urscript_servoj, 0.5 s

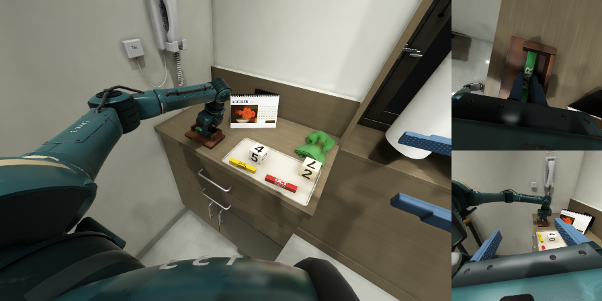R joints 19 31 8 131 -72 75 -39, 357 -120 280, 16 98 -7, 97 -14 18, 110. L joints 81 40 -87 68 64 -93 -71, 580 373 36, 5 38 -93, 99 -16 -1, 16. Torso joints 361. Base. Head 27 43. Camera 103 37 455, 66 33 -68, 45 -89 0
servoj([0.3393, 0.5334, 0.1344, 2.2815, -1.2542, 1.3053, -0.6773]) # right
rq_move(0) # right
servoj([1.4087, 0.7055, -1.5152, 1.1846, 1.1115, -1.6153, -1.2417]) # left
rq_move(219) # left
set_torso([0.361])
set_base([0.000, 0.000, 0.0000])
set_head([0.4672, 0.7444])

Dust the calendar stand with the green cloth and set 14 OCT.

servoj([1.4258, 0.7189, -1.5035, 1.2100, 1.1205, -1.6365, -1.2397]) # left
rq_move(184) # left
set_base([0.000, 0.000, -0.0001])
set_head([0.4661, 0.7419])
